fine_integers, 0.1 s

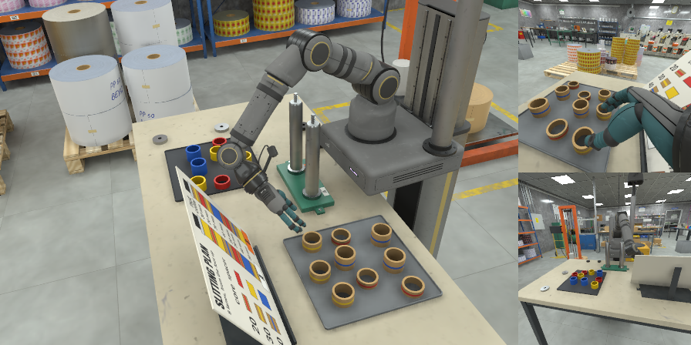R 396 218 898, -64 9 -77, 14 99 0, 56, tips 13 6 105, 18 73 106, 4 77 105. Base. Camera 740 984 1646, -25 -77 -59, -93 35 -5
39640,21837,89760,-1655,-24380,-631,5590,1284,643,10514,1761,7252,10555,353,7734,10527,0,0,0

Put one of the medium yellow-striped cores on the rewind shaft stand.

38409,22264,85921,-1541,-24454,-550,6441,1287,107,10460,1763,7803,10551,350,7698,10526,21,12,0
